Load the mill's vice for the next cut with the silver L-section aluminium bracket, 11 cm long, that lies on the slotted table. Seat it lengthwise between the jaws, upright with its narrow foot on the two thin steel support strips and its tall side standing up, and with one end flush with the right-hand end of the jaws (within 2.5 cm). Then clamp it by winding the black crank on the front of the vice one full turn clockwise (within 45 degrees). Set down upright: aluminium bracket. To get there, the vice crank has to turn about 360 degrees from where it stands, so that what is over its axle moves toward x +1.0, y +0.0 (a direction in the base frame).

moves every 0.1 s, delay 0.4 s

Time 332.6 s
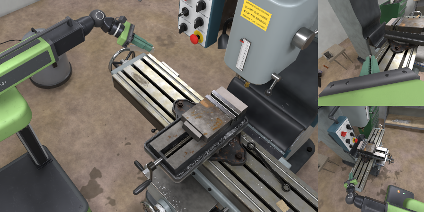C553 R491743520584553490488500401005e417708508

R538500461500510500500
R546500453500511500500
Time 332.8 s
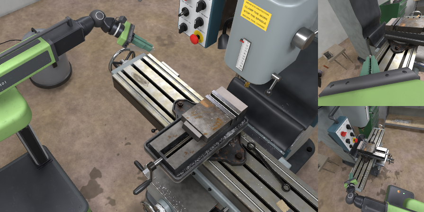C553 R491743519584553490488500401005e417708508

R549499450500512500500
R549499449500513500500
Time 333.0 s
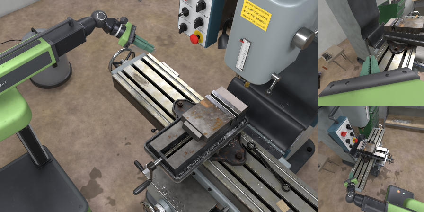C553 R495743515584553487485500401005e421708506

R549499449500513500500
R549499449499513500500
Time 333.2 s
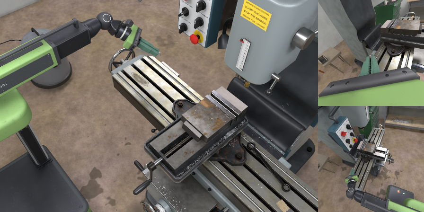C553 R504744506582553481477500403005e428708504

R549499449499513500500
R549499449500513500500
